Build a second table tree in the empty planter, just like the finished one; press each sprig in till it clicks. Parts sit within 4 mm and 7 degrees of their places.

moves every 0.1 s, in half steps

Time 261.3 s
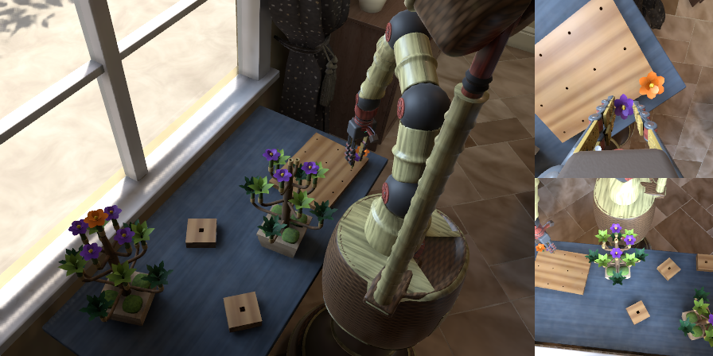C549 R592819564500600501591499541035e594659513

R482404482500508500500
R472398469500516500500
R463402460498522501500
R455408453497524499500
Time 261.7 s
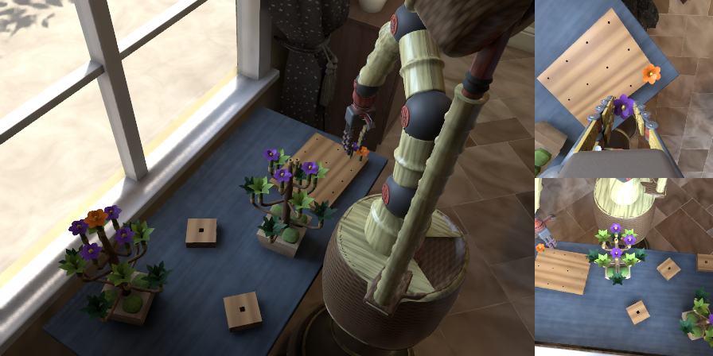C549 R586799557500600501596499529037e591645499

R452412450497524499491
R447416446498524501500
R446416444499526503500
R446418444498526501500
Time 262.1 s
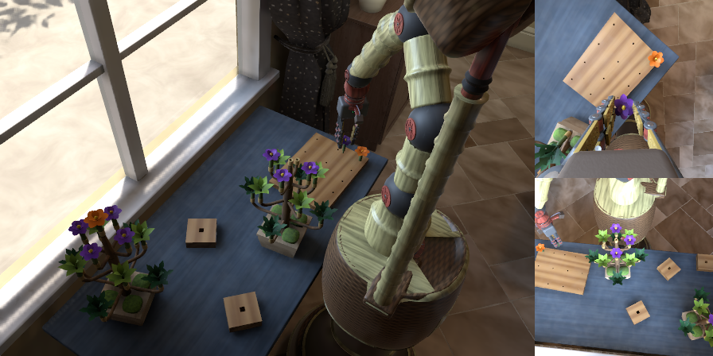C549 R575782547500600501599499512033e588634482

R445418442498526501500
R444420443498524501500
R444420443498524501506
R444420443498526501500
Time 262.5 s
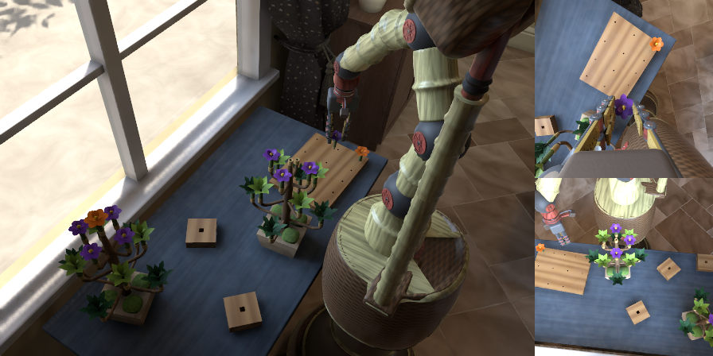C549 R563766535501600501600499495033e588626464

R444420443498526501500
R444422440496524502500
R443422441496524502500
R442424439498526501500
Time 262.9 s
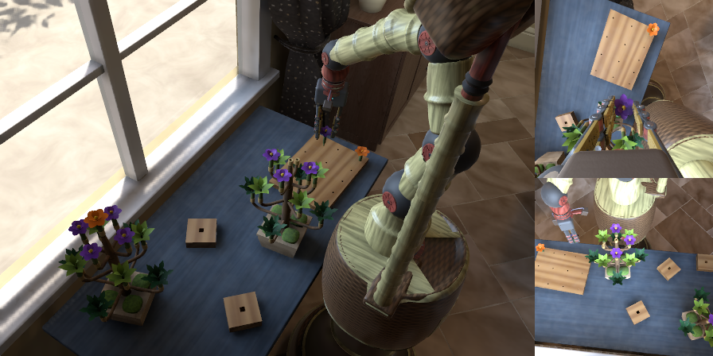C549 R552751523501600501597500477033e591622449

R442426439498526501500
R441432437498524501500
R442440439496520502500
R449454445498514501500
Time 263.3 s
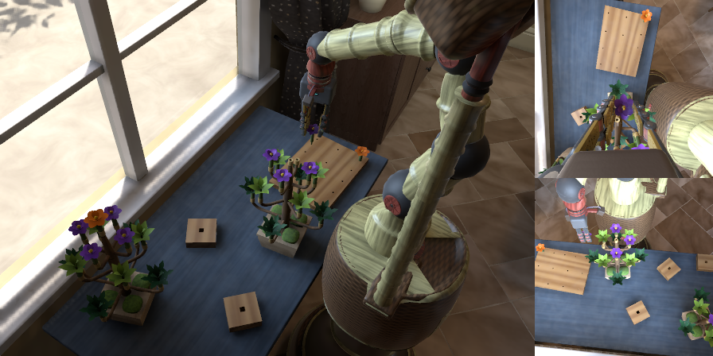C549 R540738511501600501593499462033e596620439

R460466455498510501500
R471478467
R480486476
hold
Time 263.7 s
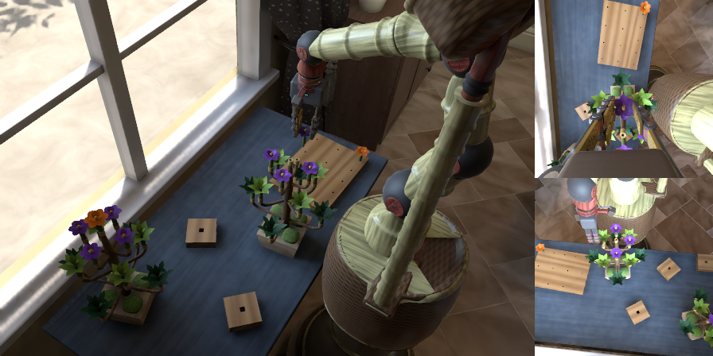C549 R534734504501600500591499459033e598620436

R498496496
hold
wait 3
R504500503
hold
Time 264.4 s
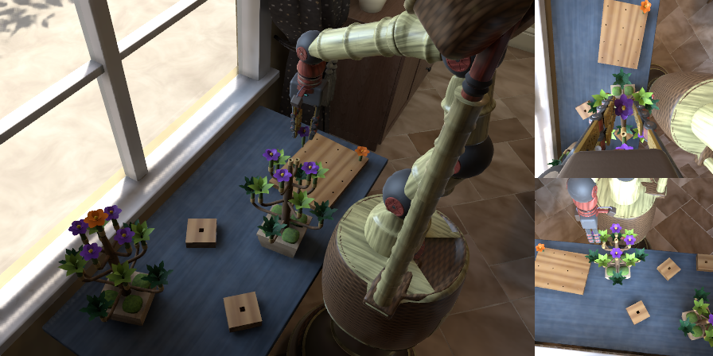C549 R533734504501600500591500459033e598620437

hold
hold
hold
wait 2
R497500488
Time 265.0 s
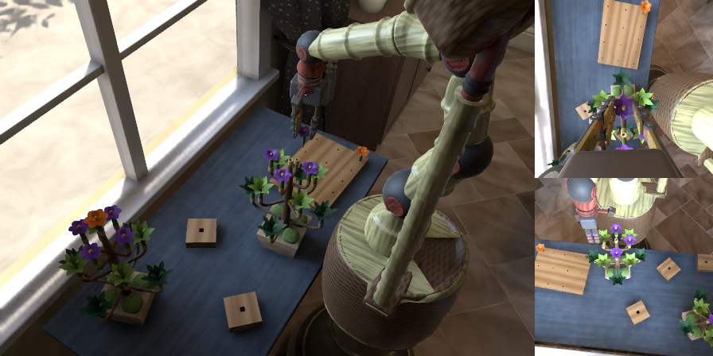C549 R533734504501600500591500459033e598620437

R490506478501500502500
R484514472
R483520470499500503500
R490524480
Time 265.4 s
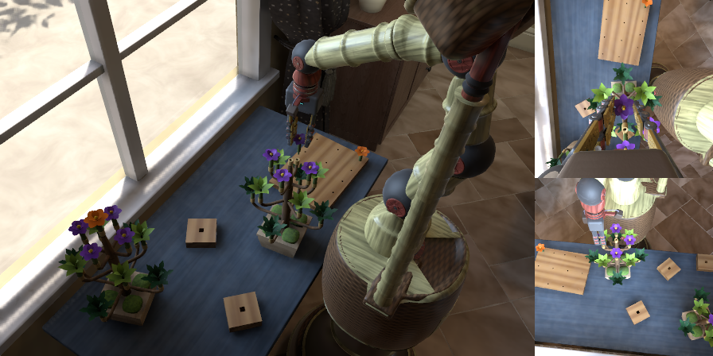C549 R530738499500600500591500459035e599620437

R498522492
R502518499
R503514501500500500490
R503514501500500500490
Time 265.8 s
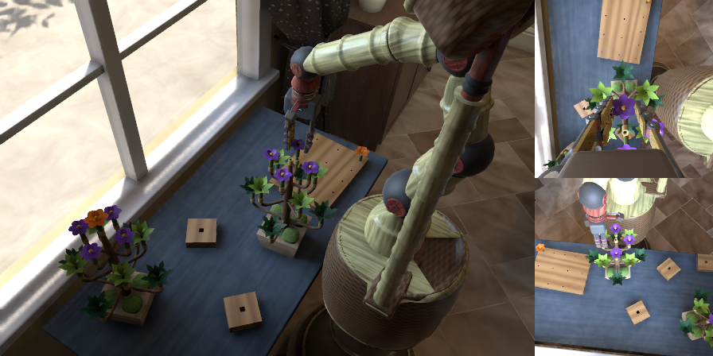C549 R529742499500600500591500459041e597620438

R504512500
R504508500
hold
hold
hold
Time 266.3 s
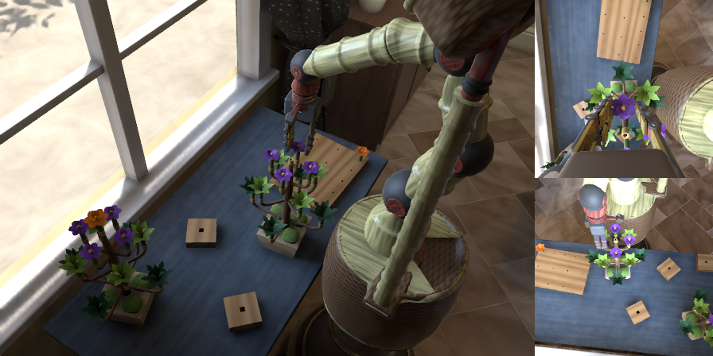C549 R530744498500600500591500459044e596621439

hold
hold
R505504506493500503500
R508512512486500507500
R507516510487500506500
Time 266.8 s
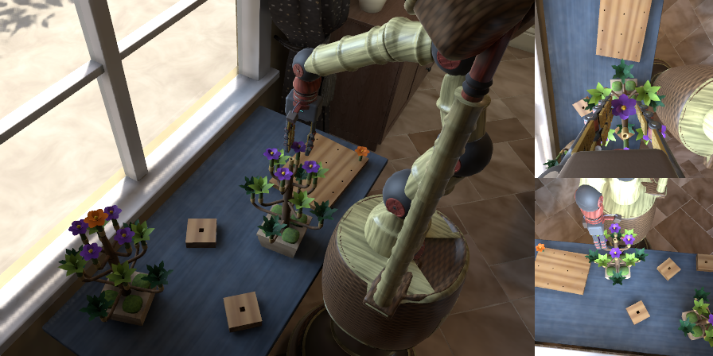C549 R530745500497600495591500459044e594621441

R505516502
R505518493
R506520488
R503524488
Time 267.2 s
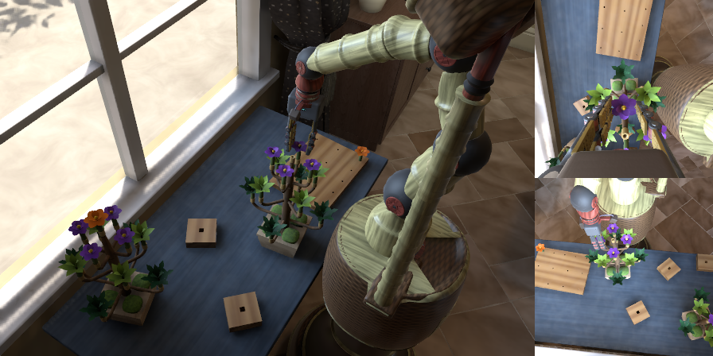C549 R531746501496600494591501459044e594621441

R504524489
hold
hold
R503524488497500499500
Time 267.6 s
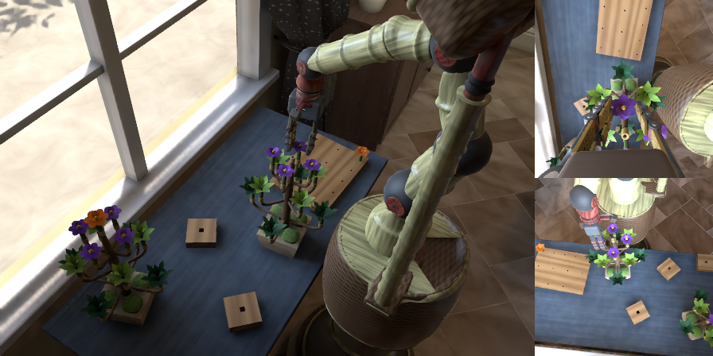C549 R531746501495600494591502459044e594621441

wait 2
R500516491
R498506492499500498500
R494498487506500495500
R491492482513500494516
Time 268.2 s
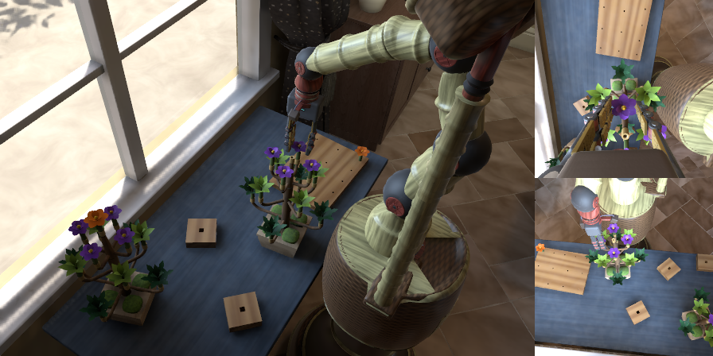C549 R530746500497600495591500459044e594621441

R495492485512500497500
hold
hold
R503498501500500500500
